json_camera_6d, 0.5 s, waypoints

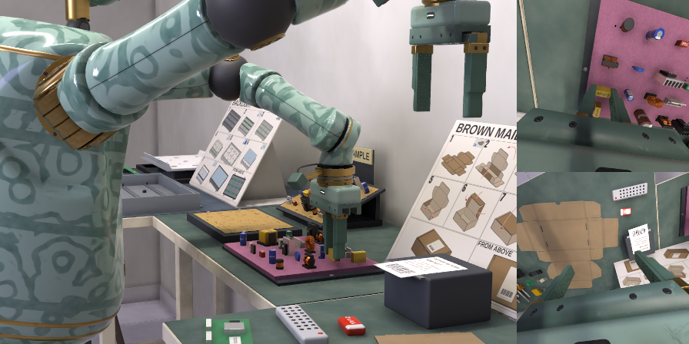R 228 -82 936, 0 99 14, -28 -14 95, 110. L 136 139 1372, 1 99 15, -37 -14 92, 24. Base. Camera 374, 0 -99 -14
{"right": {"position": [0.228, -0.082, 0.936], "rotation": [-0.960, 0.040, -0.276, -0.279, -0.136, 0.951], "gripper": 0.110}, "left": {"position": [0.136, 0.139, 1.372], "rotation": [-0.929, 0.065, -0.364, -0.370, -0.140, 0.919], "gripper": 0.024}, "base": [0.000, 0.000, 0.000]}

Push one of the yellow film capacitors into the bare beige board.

{"right": {"position": [0.228, -0.082, 0.936], "rotation": [-0.960, 0.040, -0.276, -0.279, -0.136, 0.951], "gripper": 0.110}, "left": {"position": [0.120, 0.095, 1.414], "rotation": [-0.929, 0.066, -0.364, -0.370, -0.139, 0.919], "gripper": 0.000}, "base": [0.000, 0.000, 0.000]}
